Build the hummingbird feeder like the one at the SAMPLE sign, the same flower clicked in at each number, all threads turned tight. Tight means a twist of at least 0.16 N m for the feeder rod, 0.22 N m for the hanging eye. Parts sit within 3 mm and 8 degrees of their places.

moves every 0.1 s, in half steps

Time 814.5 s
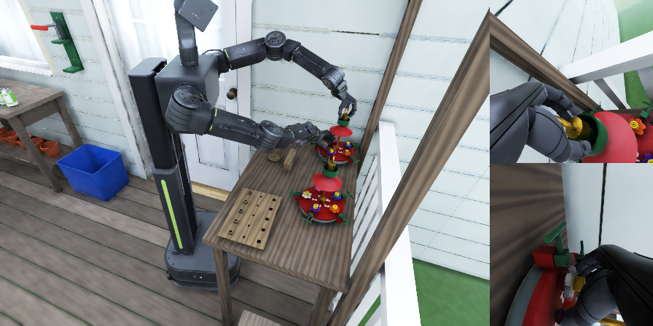C538 R605681512569570483530494595044t509513604i514570605m503569605r490570602l477571592e521625446 L615636508500600499407499464036t514485605i520436605m505437605r492466552l482467548e535573549

L500500498502372500500r500500504e515538370
L499502498502394500500r500500503
L495500495502438500500l500500501
L495500497502474500500
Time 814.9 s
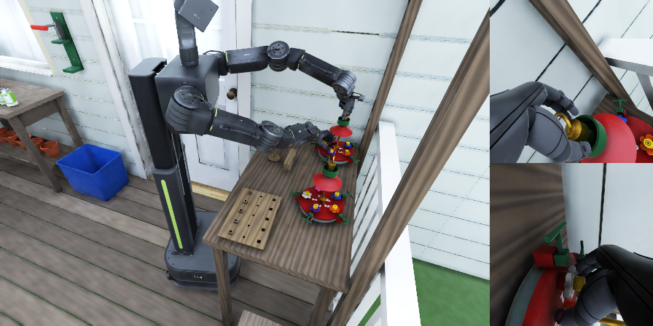C538 R605681512569570483530494595044t509513604i514571605m503569605r490570602l477571592e521625446 L615636508500600499440500420036t513485605i520436605m505436605r492466555l482467550e537578530

hold
hold
hold
Lt500494500i500506500m500506500
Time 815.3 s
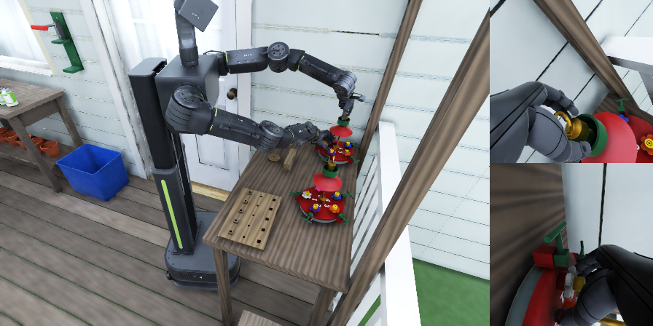C538 R605681512569570483530494595044t509513604i514570605m503569605r490570602l477571592e521625446 L615636508500600500441500419036t513485605i520436605m505436605r492466555l482467550e537579529

L498500500500496500500i500511500m500511500
L498500500500494500500i500505500m500505500
L498500500500494500500t500495500i500505500m500505500
L498500500500496500500t499495500
